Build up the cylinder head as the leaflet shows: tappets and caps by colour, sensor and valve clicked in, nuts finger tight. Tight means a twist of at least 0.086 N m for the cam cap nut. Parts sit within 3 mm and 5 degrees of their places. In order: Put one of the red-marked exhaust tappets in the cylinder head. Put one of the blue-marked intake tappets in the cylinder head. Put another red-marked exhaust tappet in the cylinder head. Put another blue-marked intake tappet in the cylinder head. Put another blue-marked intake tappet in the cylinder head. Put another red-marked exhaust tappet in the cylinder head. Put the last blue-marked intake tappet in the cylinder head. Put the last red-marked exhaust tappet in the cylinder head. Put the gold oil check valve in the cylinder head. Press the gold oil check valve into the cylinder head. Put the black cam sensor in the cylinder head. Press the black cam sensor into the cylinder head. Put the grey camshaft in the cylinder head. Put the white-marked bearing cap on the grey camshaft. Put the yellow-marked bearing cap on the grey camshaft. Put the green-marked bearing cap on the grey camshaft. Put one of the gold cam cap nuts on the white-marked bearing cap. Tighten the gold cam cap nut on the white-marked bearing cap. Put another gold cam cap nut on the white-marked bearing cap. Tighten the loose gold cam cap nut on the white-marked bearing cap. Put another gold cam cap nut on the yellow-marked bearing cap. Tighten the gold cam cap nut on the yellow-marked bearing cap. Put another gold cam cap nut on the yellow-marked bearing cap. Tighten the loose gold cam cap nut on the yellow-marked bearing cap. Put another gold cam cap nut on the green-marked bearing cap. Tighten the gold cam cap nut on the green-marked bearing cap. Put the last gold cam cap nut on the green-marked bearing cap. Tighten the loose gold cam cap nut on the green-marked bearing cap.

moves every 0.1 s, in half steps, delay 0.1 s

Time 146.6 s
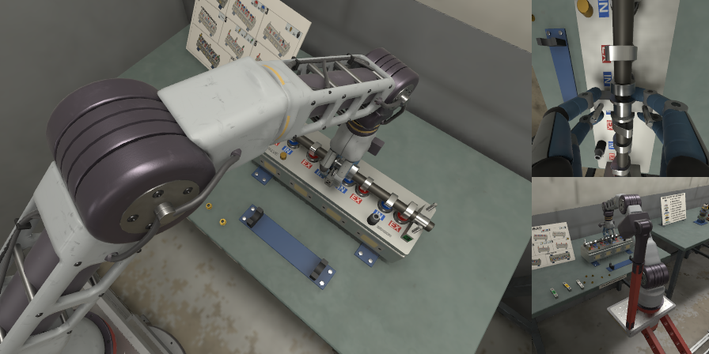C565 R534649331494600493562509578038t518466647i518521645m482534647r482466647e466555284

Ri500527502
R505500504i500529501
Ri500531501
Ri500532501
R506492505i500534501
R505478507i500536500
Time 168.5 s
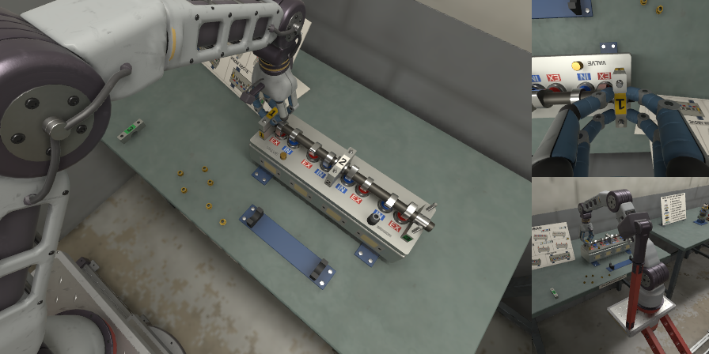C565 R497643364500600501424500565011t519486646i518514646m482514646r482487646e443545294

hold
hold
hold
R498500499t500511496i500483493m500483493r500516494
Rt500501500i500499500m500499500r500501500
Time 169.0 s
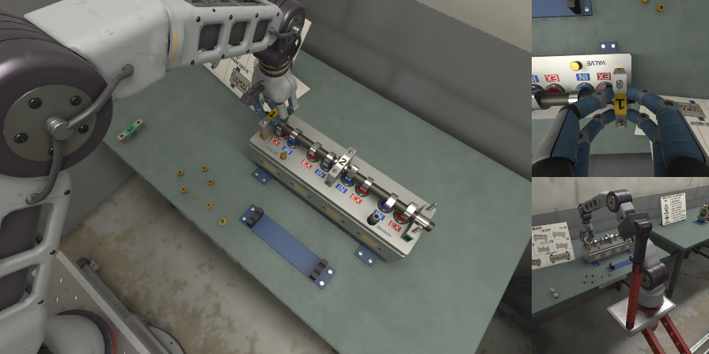C565 R497643364500600501424500565011t519486646i518514646m482514646r482487646e444545295

Rt500499500i500501500m500501500r500499500
hold
Rt500500499i500500499m500500499r500500499
Rt500499499i500500499m500500499r500500499
Rt500497500i500503500m500503500r500497500
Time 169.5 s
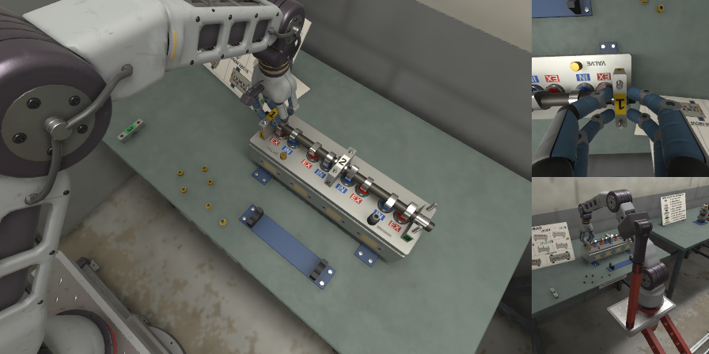C565 R496643364500600501424500565016t518484646i518516646m482517646r482484646e443545295

Rt500497500i500503500m500503500r500497500
Rt500499500
Rt500499500i500502500r500498500
Rm500501500
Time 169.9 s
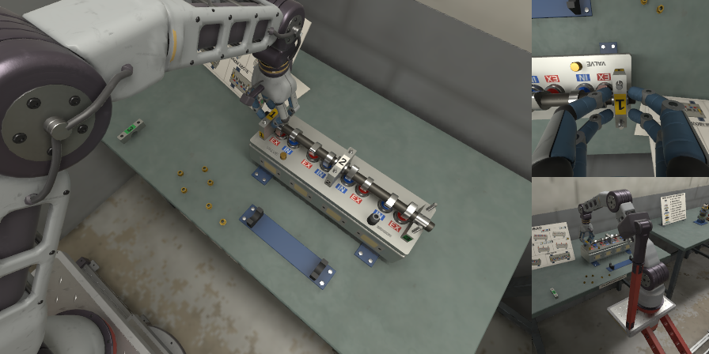C565 R496643364500600501424500565022t518481646i518520646m482520646r482481646e443545295

hold
Rr500499500
Rt500499500
hold
R500492500
R500476500
R500462500t500498500i500502500m500502500r500498500
R497458500
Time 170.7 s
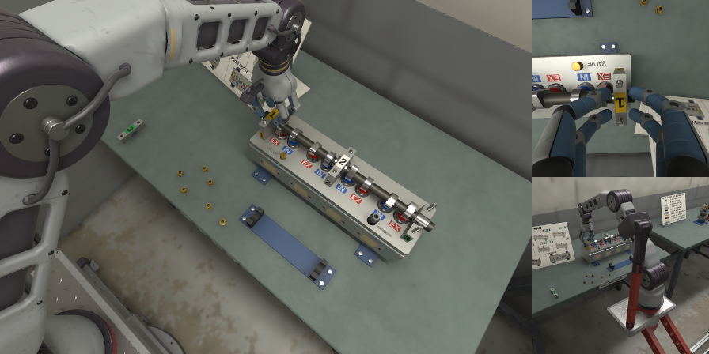C565 R496641364500600501424500565024t518480646i518520646m482520646r482480646e443544294

R482466503
R461482506
R436502511
R412516515
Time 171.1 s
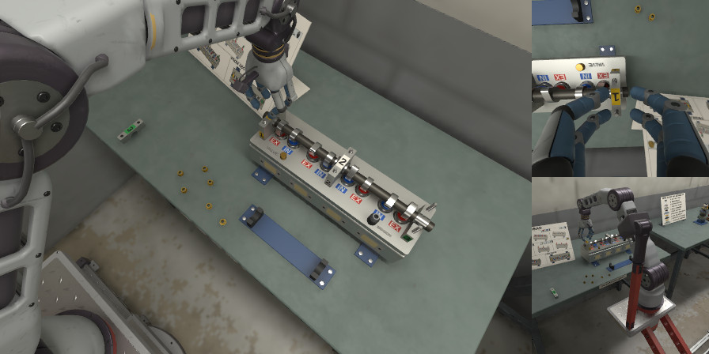C565 R492634364500600501424500565028t518478646i518522646m482522646r482478646e440541292

R394524518
R384530520
R378534521499500502500
R378536521
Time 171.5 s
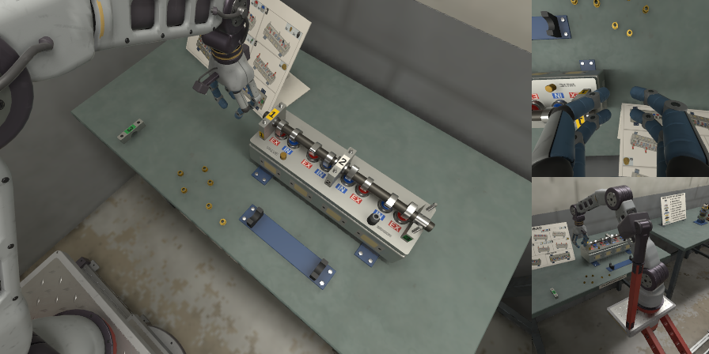C565 R471639368500600501424500565028t518478646i518522646m482522646r482478646e430537293

R378538521
R380538519500498500500
R380540519
R380540519
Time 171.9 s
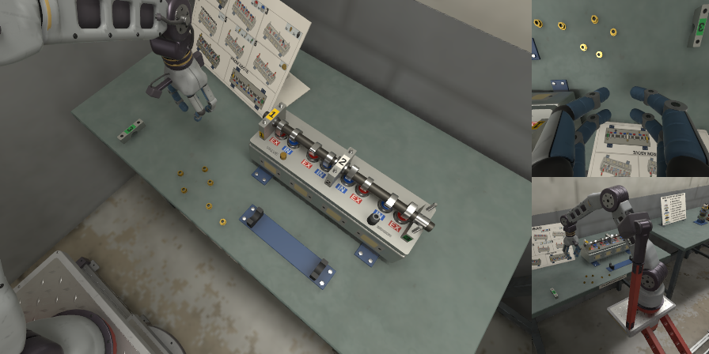C565 R446647372500600500423500564028t518478646i518522646m482522646r482478646e419536296

R378542521
R380542519
R382544519
R385546519
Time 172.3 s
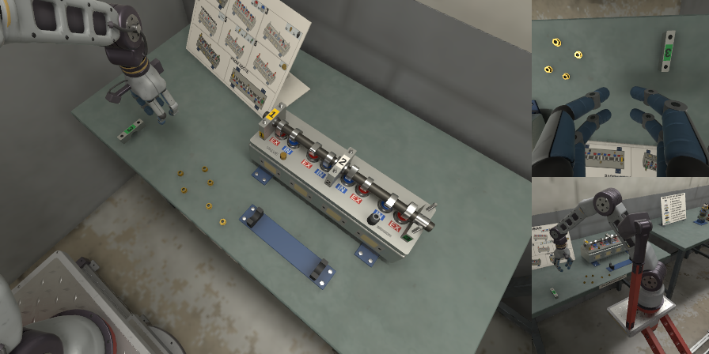C565 R420656375501600500423501564028t518478646i518522646m482522646r482478646e408537301

R396544518
R412540515
R433536512
R457536508
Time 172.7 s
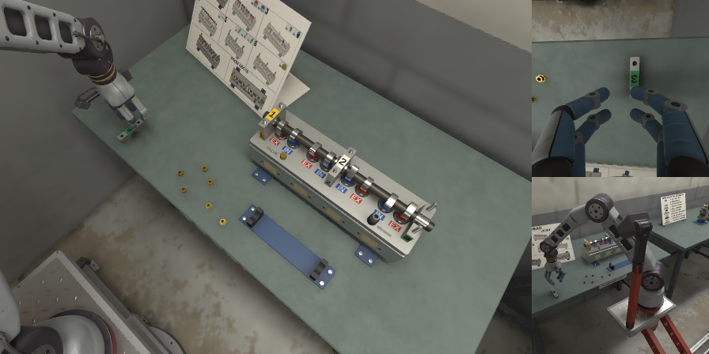C565 R398665379501600500423501564028t518478646i518522646m482522646r482478646e398542307

R478534505
R492530501
R497522500
hold
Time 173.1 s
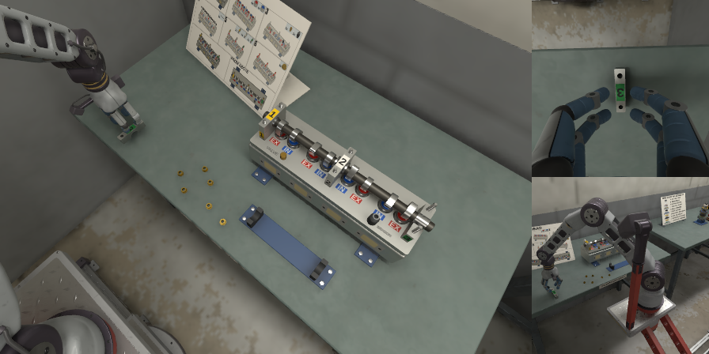C565 R392672380500600500423500564028t518478646i518522646m482522646r482478646e395546311

hold
hold
hold
R500512500
R500522500
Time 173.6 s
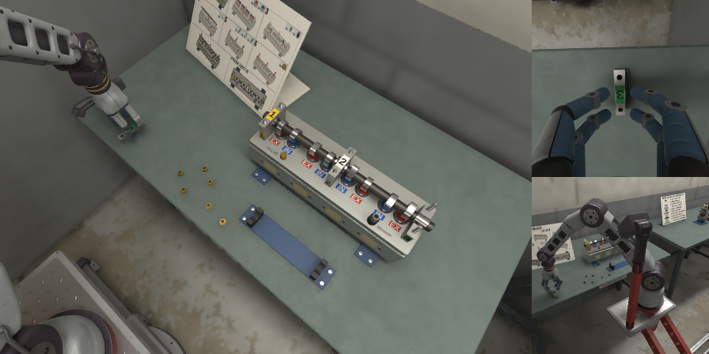C565 R392674380500600500423500564028t518478646i518522646m482522646r482478646e395546312

R500528500
R501526498i500499500m500499500r500501500
R500524500t500503500i500496500m500496500r500504500
R500518500
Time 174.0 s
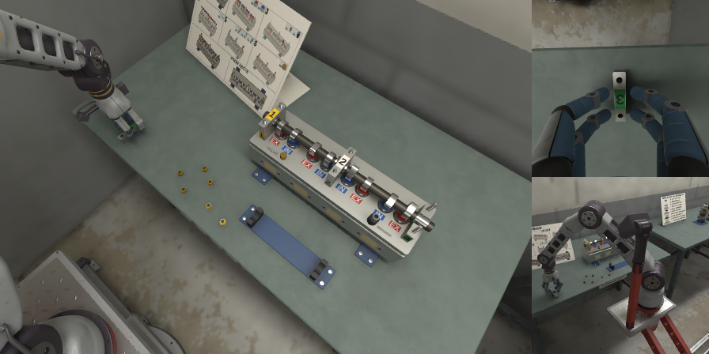C565 R392679380500600500423500564028t518478646i518522646m482522646r482478646e394549314

Rt500503500i500496500m500496500r500504500
Rt500503500i500496500m500496500r500504500
R500500500t500503500i500496500m500496500r500504500
Rt500503500i500496500m500496500r500504500
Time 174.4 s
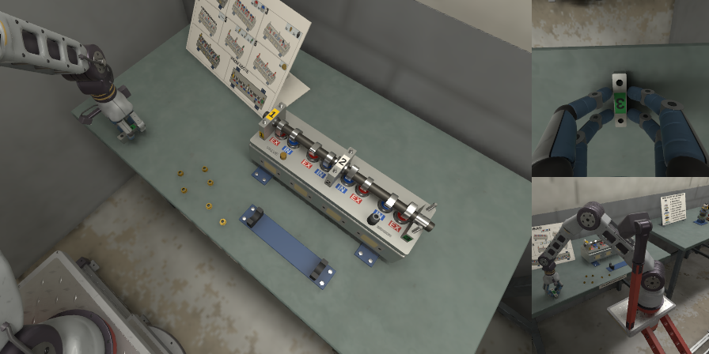C565 R392681380500600500423500564019t519482646i518517646m482517646r482483646e394550315

Rt500503501i500496500m500499500r500499500
Rt500499501i500499500m500499500r500502500
Rt500507497i500487495m500487495r500514495
Rt500516492i500476488m500475488r500526488
R500498500t500522489i500470483m500469483r500531483
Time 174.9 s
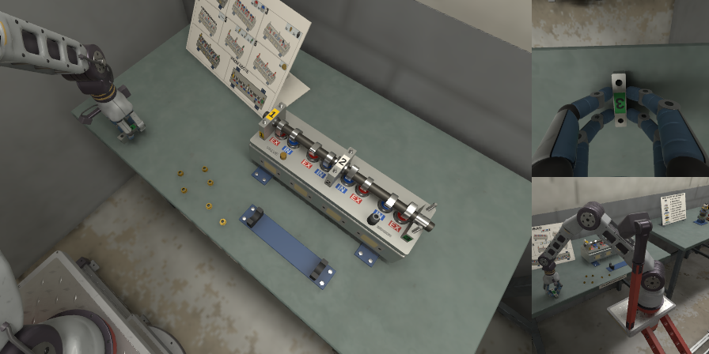C565 R392681380500600500423500564014t519484647i518514646m482515647r482485647e394550315

R500484500t500520490
R503464500
R508440496
R519424490
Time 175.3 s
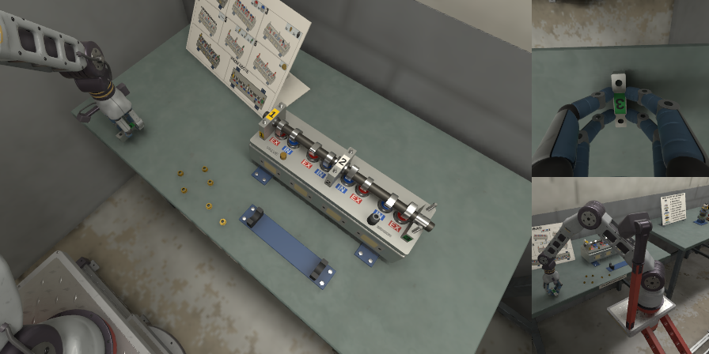C565 R392678380500600500423500564012t519485645i518513646m482514646r482486646e395548314

R542414481
R566414472
R583422463
R595432455
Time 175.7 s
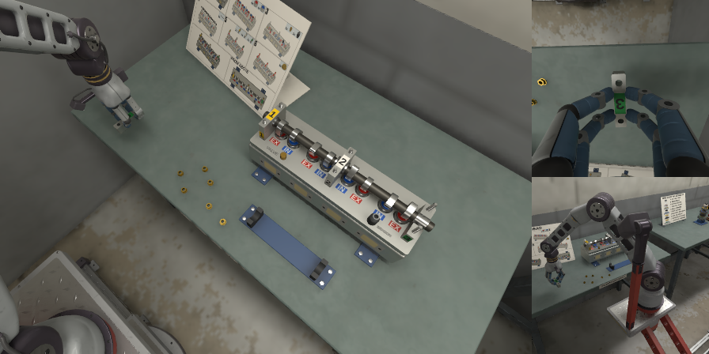C565 R401661376500600500423500564011t519485645i518513646m482514646r482486646e399538303

R606444451
R611452449
R612458450
R613462449
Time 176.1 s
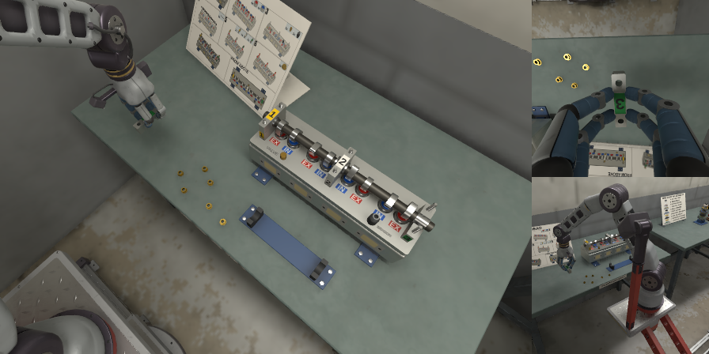C565 R422648366500600500423500564011t519485645i518513646m482514646r482486646e408530291

R615468447
R615470447
R616472449
R617474447
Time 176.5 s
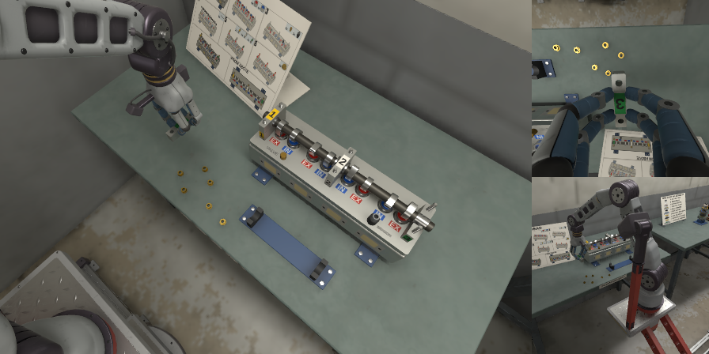C565 R446641355500600500423499564011t519485645i518513646m482514646r482486646e417527283

R617476447
R616478446
R617480447
R617482447
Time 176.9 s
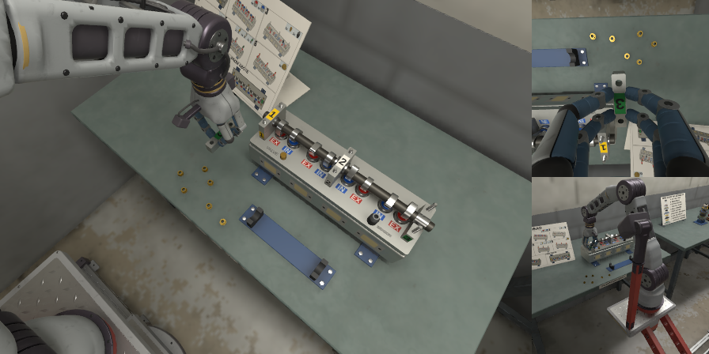C565 R471636344500600500423499564011t519485645i518513646m482514646r482486646e426526277

R617482447
R617484447
R617486447
R617486447
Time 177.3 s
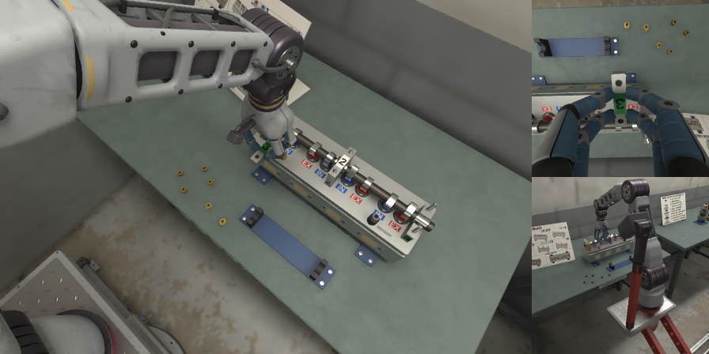C565 R496632333499600500423499564011t519485645i518513646m482514646r482486646e436529274

R617486447
R617488447
R619490446
R619490446
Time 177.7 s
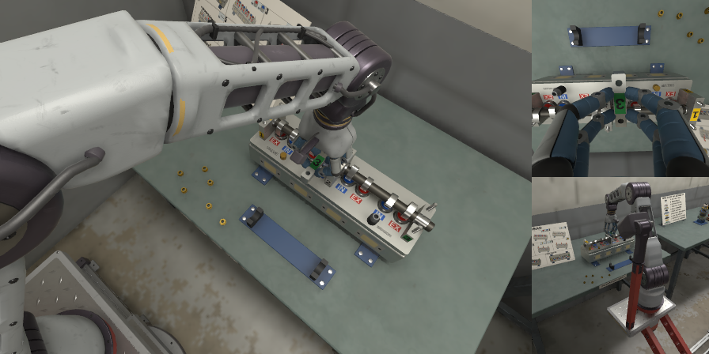C565 R521629323499600500423499564011t519485645i518513646m482514646r482486646e449535272

R619492446
R617494447
R616496449
R612498450500502500500
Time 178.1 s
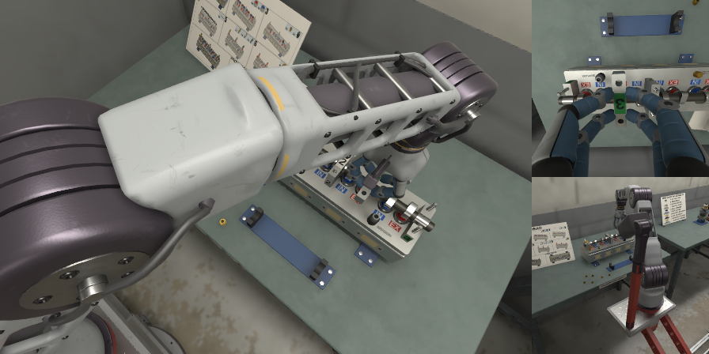C565 R546627311499600500423499564011t519485645i518513646m482514646r482486646e465545269

R600500456
R583504463
R559510474500500497500
R538520482
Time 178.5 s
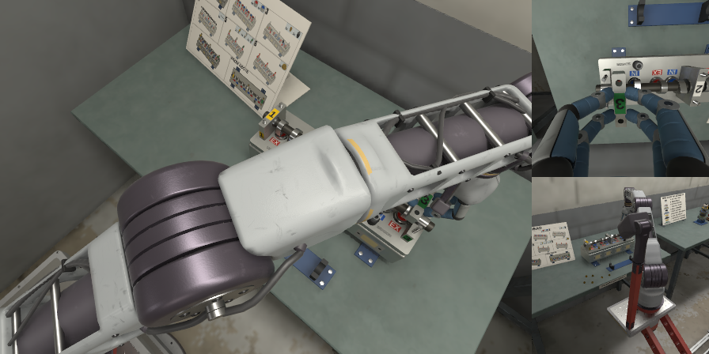C565 R567627302499600500424499564011t519485645i518513646m482514646r482486646e481562268

R519524493
R507526498
R500516500
R500506500
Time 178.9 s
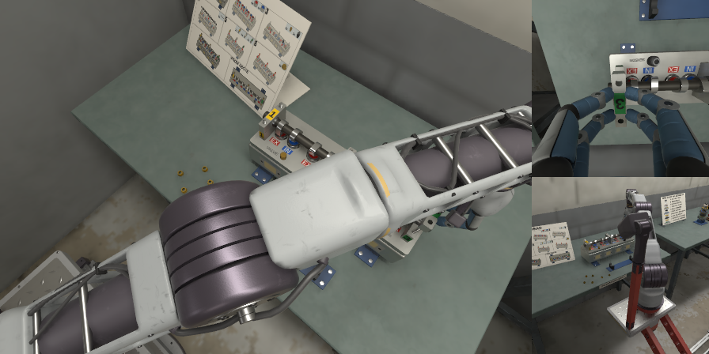C565 R573632300500600500424500564011t519485645i518513646m482514646r482486646e485568267

R500500500
Rt500520490i500472485
hold
R500504500
R500508500
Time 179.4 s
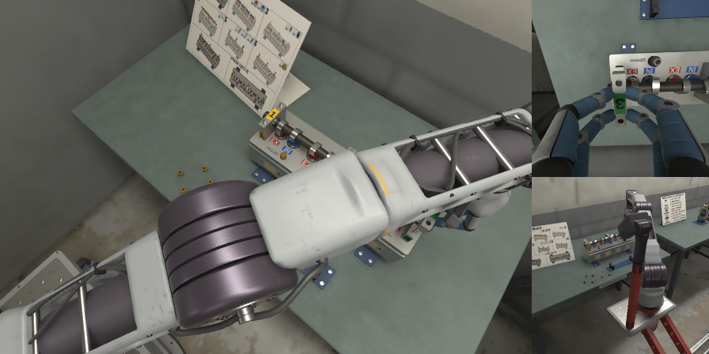C565 R573633300500600500424500565011t519485645i518513646m482514646r482486646e484568267

R500510500
R500510500
R500510500
R500508500
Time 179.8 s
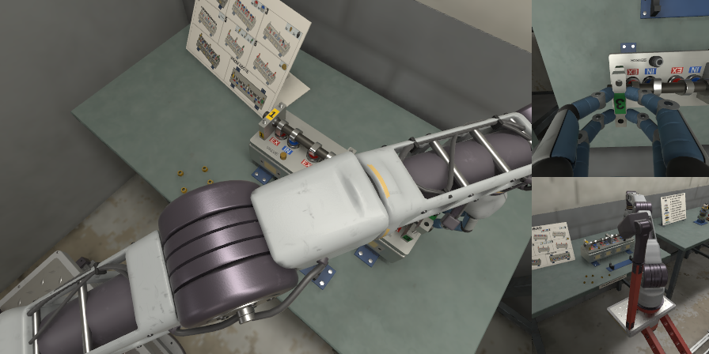C565 R573635300500600500424500565011t519485645i518513646m482514646r482486646e485568267

R500506500
R500502500
hold
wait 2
R500506500
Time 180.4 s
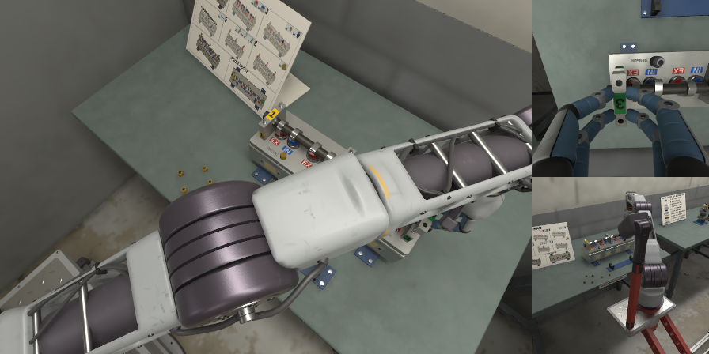C565 R573636300500600500424500565011t519485645i518513646m482514646r482486646e485568267

R500514500
R500520500
R500522500
R500522500
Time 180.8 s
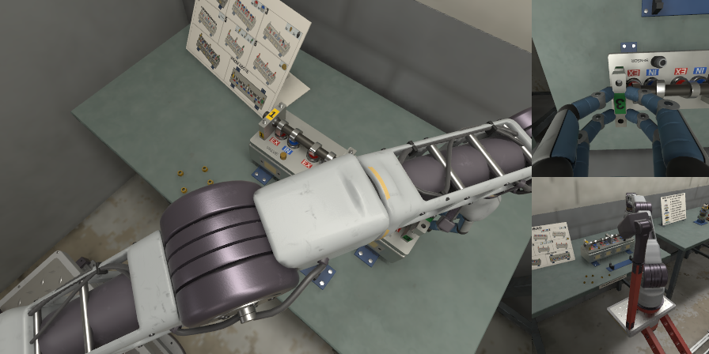C565 R573638300500600500424500565011t519485645i518513646m482514646r482486646e485569267

R500518500
R500512500
R500510500
hold
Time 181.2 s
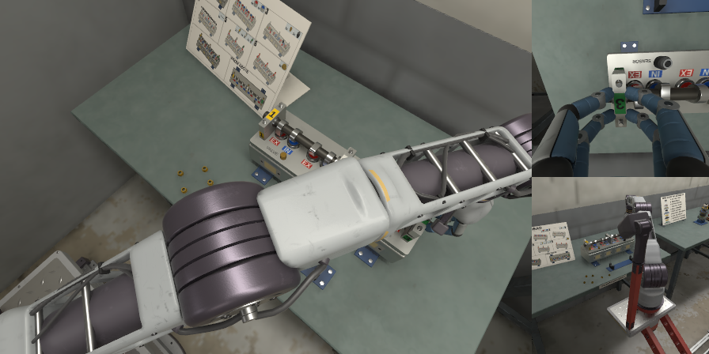C565 R573642300500600500424500565011t519485645i518513646m482514646r482486646e485569267

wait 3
Rt500515493i500478490m500477489r500523489
Rt500505498i500492497m500492497r500508497
Rt500499500i500500501m500500501r500500501
Ri500501500m500501500r500499500
hold
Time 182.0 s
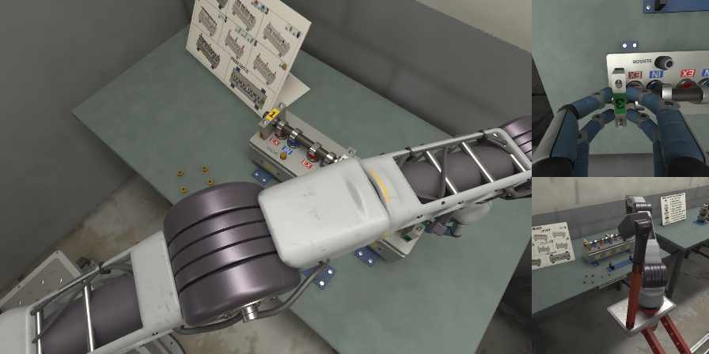C565 R573643300500600500424500565014t519484646i518514646m482515646r482485646e485569267

Rt500500499i500500499m500500499r500500499
Rt500498499i500502499m500502499r500498499
hold
hold
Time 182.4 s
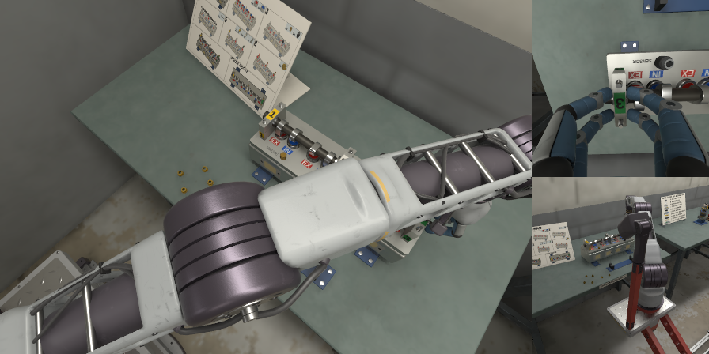C565 R573643300500600500424500565018t518482645i518516646m482517646r482483646e485569267

Rt500500501m500502500
Rt500501500
Rt500501500
Rt500501500m500502501
hold
R500492500
R500482500
R497472500m500503501
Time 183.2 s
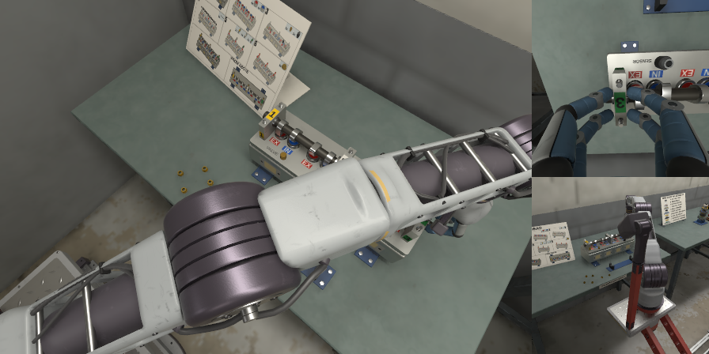C565 R573642300500600500424500565018t518483645i518517645m482518646r482482646e485569267

R500470500t500498501i500502501r500498501
R500474500i500503501
R500482500t500498501
hold
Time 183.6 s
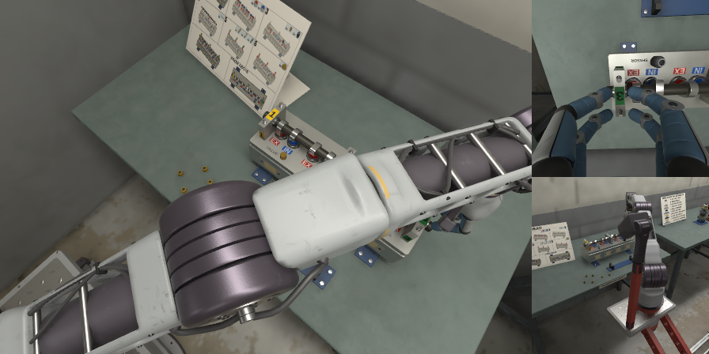C565 R573636300500600500424500565022t519481646i518519646m482520647r482480646e485568267

Rt500499500
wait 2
Rt500499500i500501500m500501500r500499500
Rt500492503i500508503m500508503r500492503
Rt500475505i500525505m500525505r500475505
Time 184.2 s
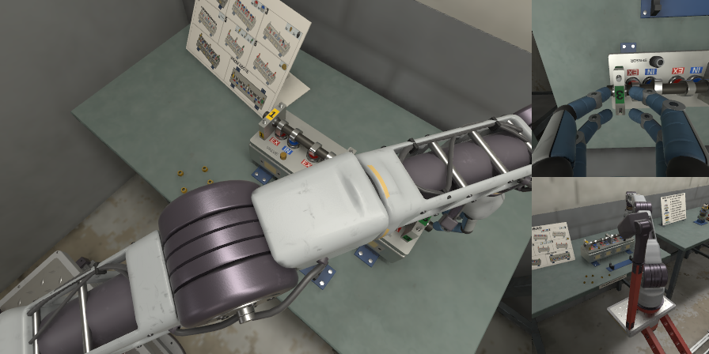C565 R573636300500600500424500565025t519479647i518521647m482520647r482479647e485568267

Rt500460503i500542502m500542502r500458502
Rt500461498i500544497m500544497r500456497
Rt500471495i500530495m500530495r500470495
hold
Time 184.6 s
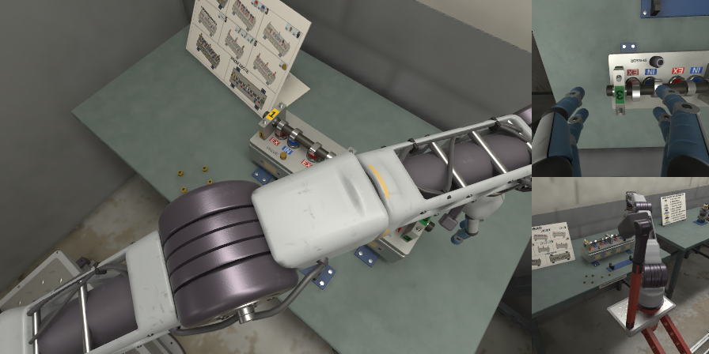C565 R573636300500600500424500565114t519435650i518565649m482565649r482435649e485568267

hold
hold
R494492500500504500500t500506500i500499500m500499500r500501500
R485484503500508500500t500511500i500495500m500495500r500505500
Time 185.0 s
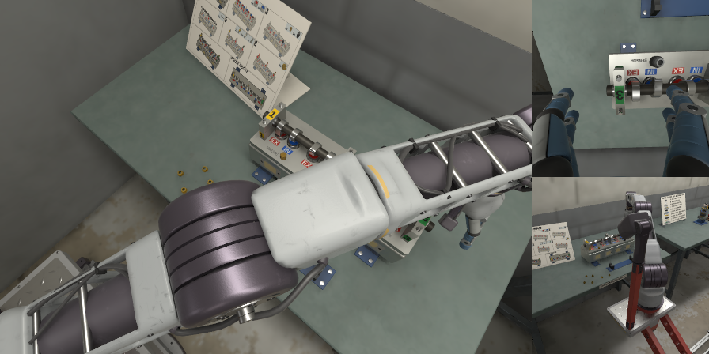C565 R573636300500600500424500565126t519426647i518573647m482573647r482427647e485568267

R468482507500516500500t500512500i500492500m500492500r500508500
R451488511501524498500t500509499i500490499m500491499r500509499
R430490515501532498500t500506499i500490499m500490499r500510499
R418492517501538498500t500505500i500490500m500490500r500510500
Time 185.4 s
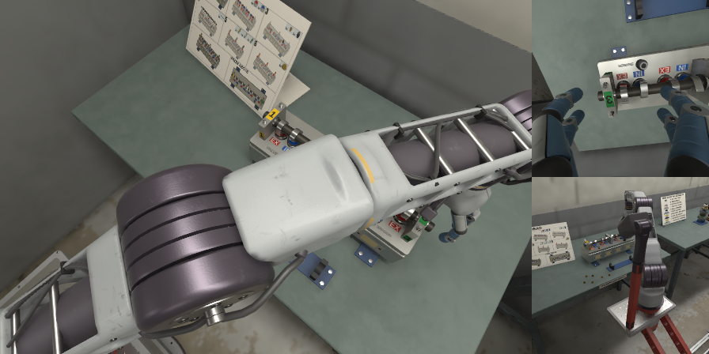C565 R565633302501600501433500575106t519440647i518563647m482563647r482437647e479560267

R408496519501544498500t500504500i500490500m500490500r500510500
R402498520501548498500t500505500i500489500m500489500r500511500
R400500520501548498500t500506500i500489500m500489500r500511500
R398504522501548498500t500507500i500489496m500489496r500511496
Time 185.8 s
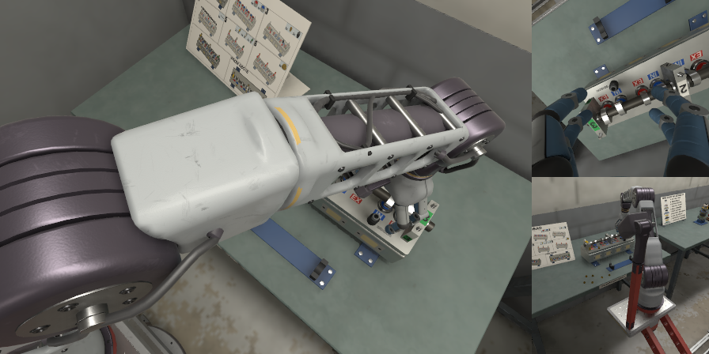C565 R545632305503600501461500592087t519447646i518550646m482550647r482450647e464543266

R398506522501548498500t500507500i500489491m500489491r500511491
R400506520500548500500t500508498i500489487m500489487r500511487
R401508521500548500500t500508494i500490488m500490488r500510488
R401510521500548500500t500508491i500490493m500490493r500510493
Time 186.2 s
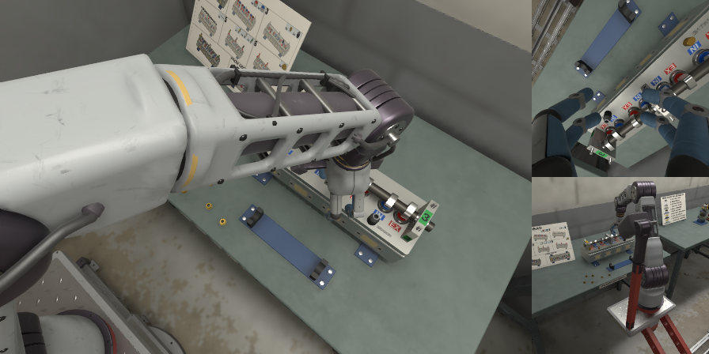C565 R524633309505600500495500600062t519456645i518534636m482534636r482465636e449532265

R401510521501548498500t500509489i500490497m500490497r500510497
R401512521500548497500t500509490i500494499m500494499r500506499
R401514521498548499500t500509493i500495499m500494499r500506499
R401516521500548500500t500508497i500496500m500496500r500505500
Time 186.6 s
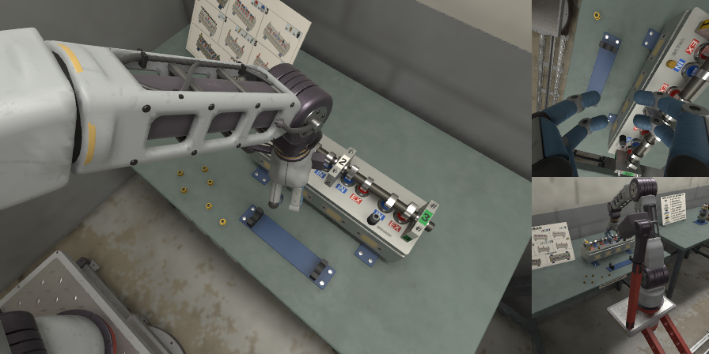C565 R503636314507600498530500595040t518469632i518524631m482525631r482475631e437526265

R401518521500548500500t500506499
R401520521498548499500t500505500m500498500r500502500
R402524520498548499500i500499500
R404526521498548499500t500505498i500494497m500494497r500506497
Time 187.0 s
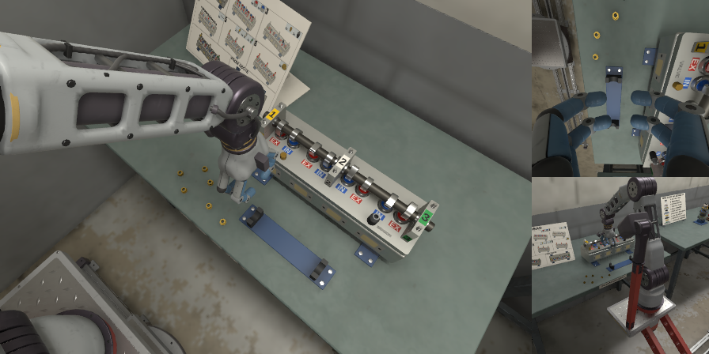C565 R482640318507600495561500579028t518476630i518521631m482521631r482480631e427523265

R404530521500546500500t500501500i500499500m500499500r500500499
R405534520499546502500t500501500i500499500m500499500r500501500
R408538519499546502500t500500501i500503501m500503501r500497501
R410544521497544500500r500498501
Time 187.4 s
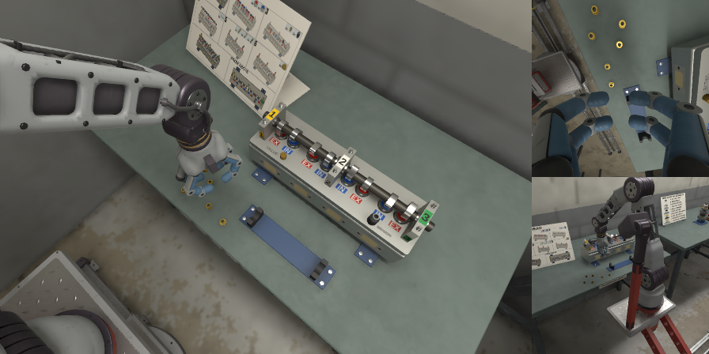C565 R462647322506599492584500554024t518479630i518519630m482519630r482481630e420522268

R414552519498542499500
R421560517500540500500
R432570516500534500500
R443576512499528502500
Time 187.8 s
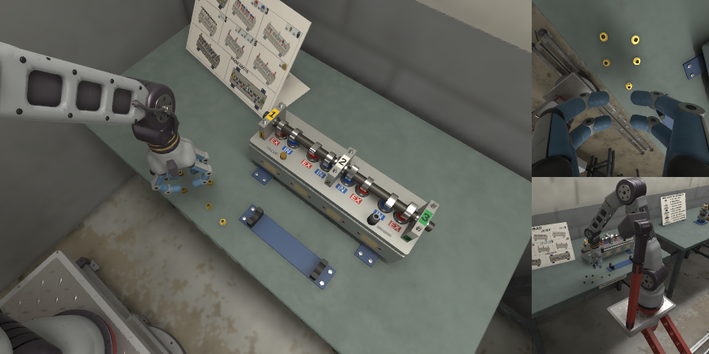C565 R444658325504599489596499527025t518479630i518521630m482521630r482480630e417524276

R461580509499520502500
R478574505502512501500
R489564504
R494550500502502501500
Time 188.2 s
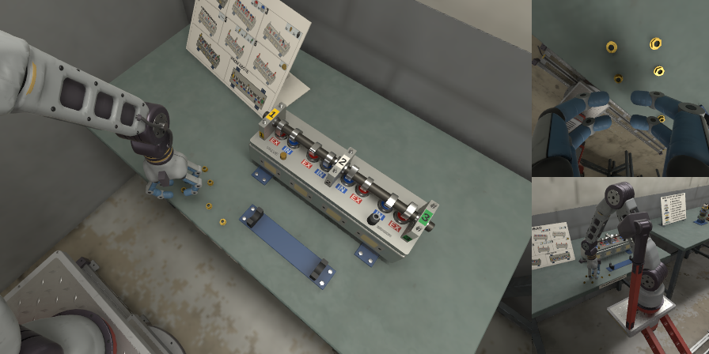C565 R437675327502599488599500514025t518479630i518521630m482521630r482480630e418531289

R497538500
R500528500
R500514500
hold
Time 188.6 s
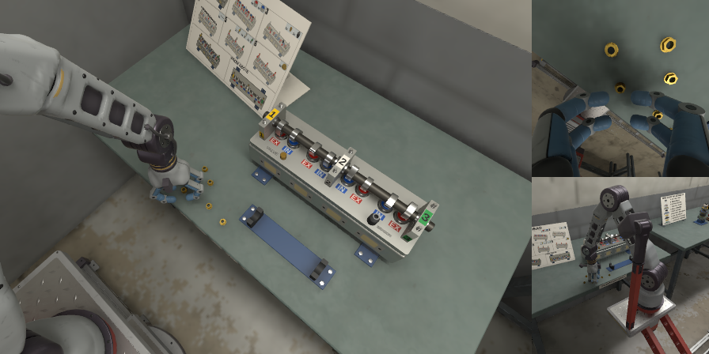C565 R436682327501599488599500514025t518479630i518521630m482521630r482480630e420535295

hold
hold
R497502500500516500500
R496506502500532500500
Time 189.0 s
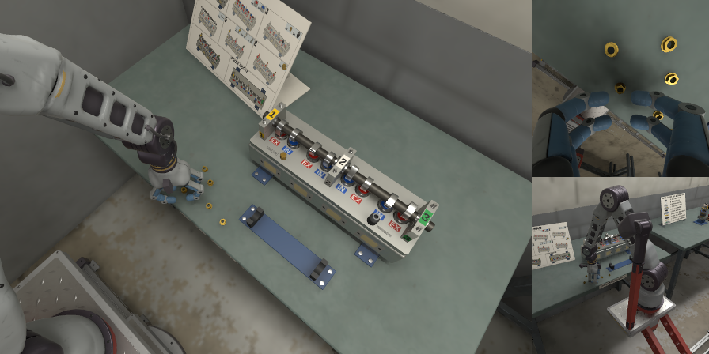C565 R436682327501599488599500513025t518479630i518521630m482521630r482480630e420536296

R494510500500538500500
R494512500500536500500
R497516500500522500500
R500520500t500503500i500499500m500499500r500501500
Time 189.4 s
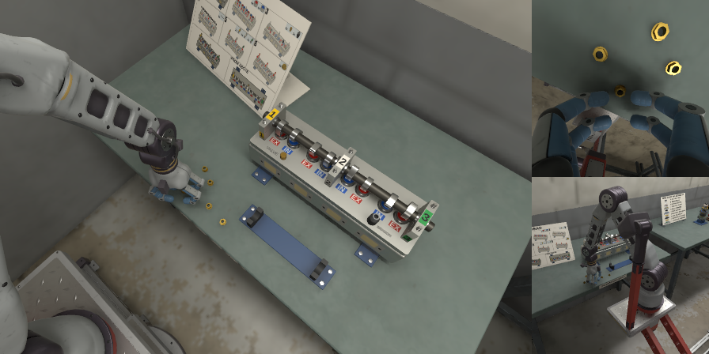C565 R435684327498599488599500487025t518479630i518521630m482521630r482480630e421537297

R500518500t500506500i500495500m500495500r500505500
R500512500
Ri500495500m500495500r500505500
Rt500502500i500496500m500495500r500505500
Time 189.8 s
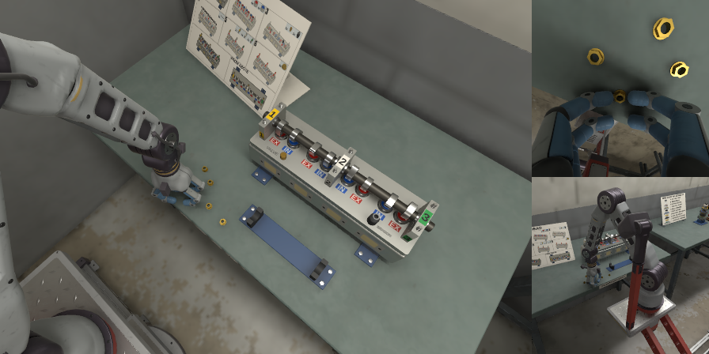C565 R435687327498599488599500486016t518485630i518517630m482517630r482484630e422539299

R500502500i500496500m500495500r500505500
Rt500502500i500496500m500495500r500505500
Rt500498501i500501501m500495500r500505500
Rm500495500r500505500
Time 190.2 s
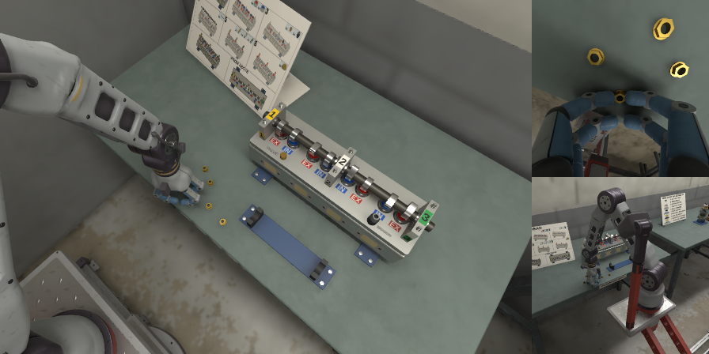C565 R435687327498599488599500486011t518486630i518514630m482511630r482490630e422539299

Rm500495500r500505500
Rm500495500r500504500
Rt500503499i500497499m500498498r500502498
Rt500505498i500493497m500495496r500506496
Rt500507498i500491496m500492495r500508495
Rm500493496
R500500500
R500488500
